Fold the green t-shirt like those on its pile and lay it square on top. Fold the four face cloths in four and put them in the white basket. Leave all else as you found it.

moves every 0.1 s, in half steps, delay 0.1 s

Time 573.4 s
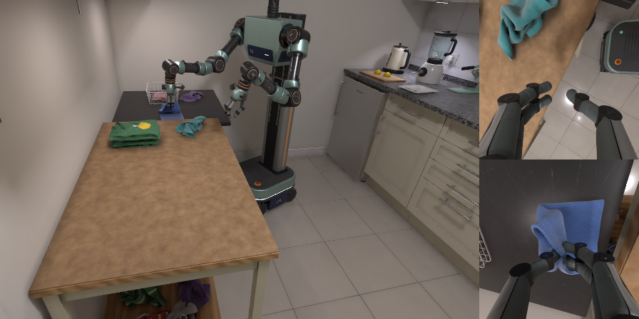C530 R402645658488597520531523408000t500495645i512512646m488512646e467591703 L497627584470595507578521559022t500520646i512481647m488481647e573612617

R504512488
R502506497
R502500501500500500500
hold
hold
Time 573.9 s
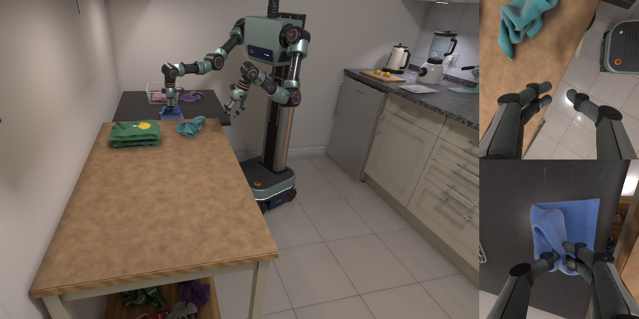C530 R402648655489597522531524408000t500495645i512512646m488512646e465586700 L497627584470595507578521559022t500520646i512481647m488481647e573612617

hold
R499502502
R498506499
R496510495499500502500
R498512493
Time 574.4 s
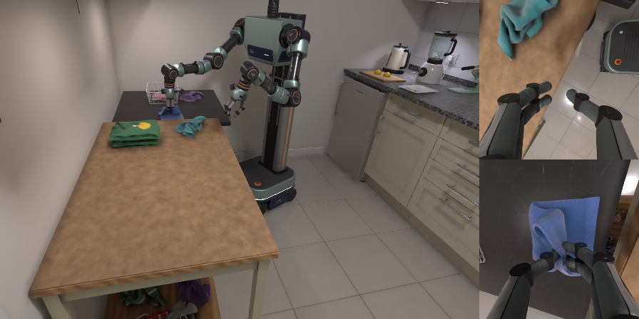C530 R402649655488597522531524408000t500495645i512512646m488512646e464585699 L497627584470595507578521559022t500520646i512481647m488481647e573612617

R500514493497500500500
R506516495
R510514497496500499500
R511514498
R514514501496500499500
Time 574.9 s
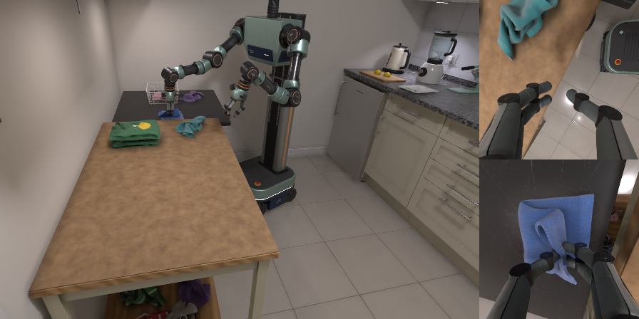C530 R402654652489597519531522407000t500495645i512512646m488512646e463583698 L497627584470595507578521559022t500520646i512481647m488481647e573612617

R516512499496500499500
R517514500495500496500
R516512499495500496500
R513510502497500498500
R510504503
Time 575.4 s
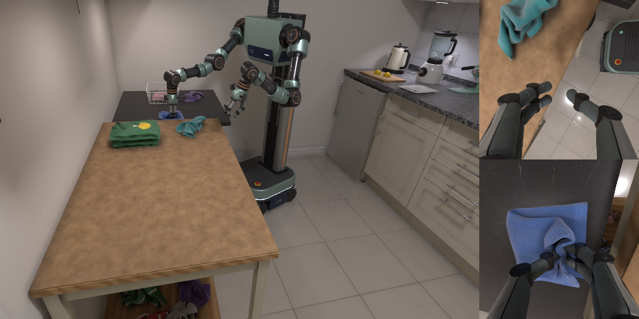C530 R406658651491598516531518407000t500495645i512512646m488512646e466587699 L497627584470595507578521559022t500520646i512481647m488481647e573612617

R508502503
hold
hold
R503498500497500498500t500525484i500479491
R504498495495500496500t500516490i500486494m500487495
R503498492491500496500t500498497i500499498m500499499
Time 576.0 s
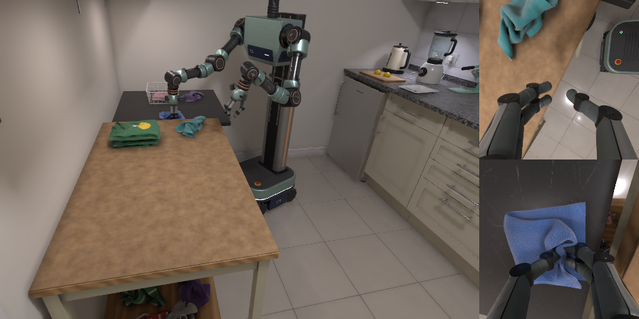C530 R407659651491599515531517406000t500495645i512512646m488512646e467588700 L497627584470595507578521559022t500520646i512481647m488481647e573612617

R504498491488500496500t500485500i500508500m500508501
R505498489486500495500t500483500i500510500m500510501
R505496489485500497500t500483501i500510501m500511501
R504494491485500497500t500488501i500505501m500505501
R506496492485500494500t500497500i500501500m500501500
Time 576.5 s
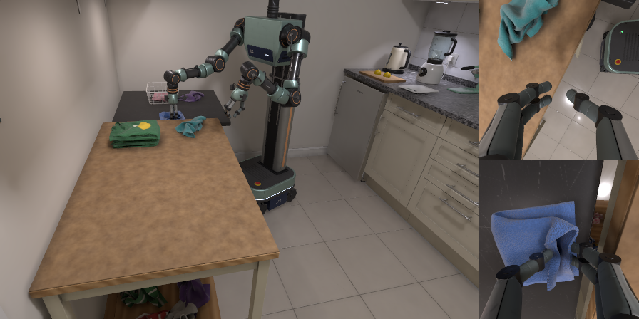C530 R408658647495600504532505405024t500479645i512520646m488520646e467590702 L497627584470595507578521559022t500520646i512481647m488481647e573612617

R506494492485500494500
R506496492484500495500t500509498i500495499m500494499
R506496492485500497500t500516495i500489497m500489496
R507494490486500495500t500519493i500487495m500486495
R508496489488500496500t500512496i500490497m500490497
